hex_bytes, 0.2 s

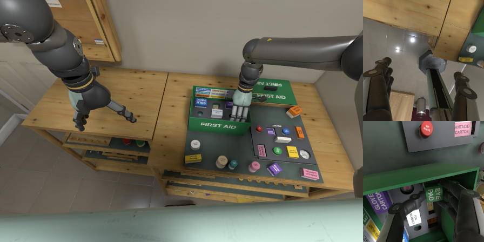R 253 621 437, -4 97 -24, -17 -24 -96, 29, tips 0 -3 142, 23 43 148, 0 44 148, -23 38 147. L -226 407 272, 0 100 0, 100 0 5, 126, tips 0 76 145, 23 -74 147, 0 -74 147, -23 -74 147. Base. Camera 1548, 0 84 55, 100 0 0

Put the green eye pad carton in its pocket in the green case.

7F1801821800800800E1D800800800800800800800800800800800800800800800800800800000800800800800800800800800800800800800800800800
